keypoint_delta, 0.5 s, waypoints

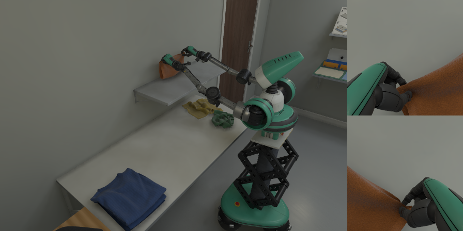R 66 661 2039, -71 51 49, -42 -86 28, 0, tips 16 43 122, 15 60 126, 7 45 62, -10 43 56, -22 42 51. L -90 656 1850, -60 50 62, 35 87 -36, 0, tips 18 -43 122, 17 -61 126, 7 -45 63, -10 -43 56, -22 -42 51. Base. Camera 1170, -1 53 85, 100 2 0

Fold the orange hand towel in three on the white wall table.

R514533488496493503498492503t502521489i506471487m500500501r499500500l500500500 L513533488498496503499495503t500479490i504529487m500500501r499500500l501500500 B500500500
